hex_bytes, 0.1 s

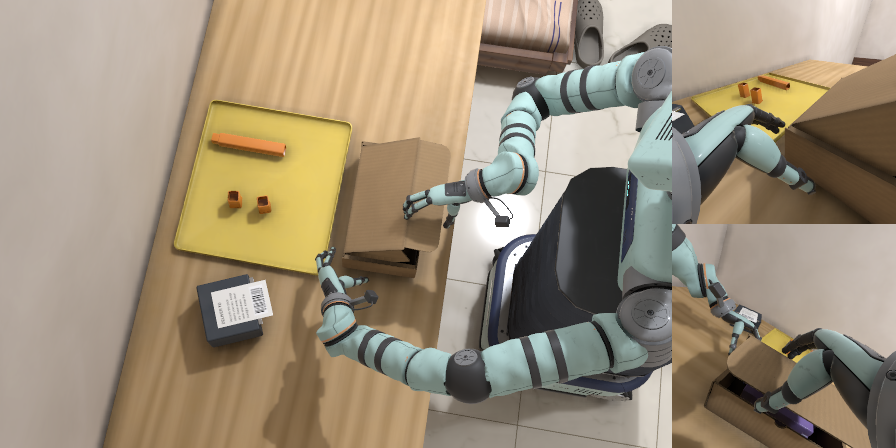R 149 1619 517, -34 89 -29, -94 -30 16, 72, tips 13 -3 105, 17 81 105, 4 81 105. L -10 1729 450, 46 71 53, 75 1 -66, 80, tips 12 7 104, 18 -86 105, 3 -85 105. Base. Camera 2567, -2 95 30, 100 2 0

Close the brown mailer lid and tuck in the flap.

7FE7E48117DD8037F420C80080080080080080080080080082F80D82D7F47FA801017800800800800800800800800800800800800
